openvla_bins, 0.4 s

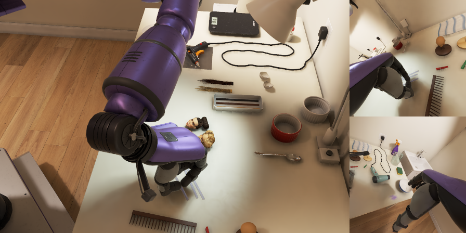R -307 250 590, 0 68 73, 63 57 -53, 168, tips 26 -18 216, 37 182 218, 7 183 219, -22 184 213, -49 181 180. L 16 191 958, 0 68 73, -83 41 -38, 0, tips 29 -68 196, 32 -92 198, 12 -76 116, -17 -71 104, -37 -71 94. Camera 1614, 0 -68 -73

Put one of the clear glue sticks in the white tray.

128 128 128 128 128 128 255 128 128 128 128 128 128 128 128 128 128 128 128 128 128 128 135 83 95 123 144 148 0 128 128 128 128 128 128 128 126 125 128 126 125 128 127 126
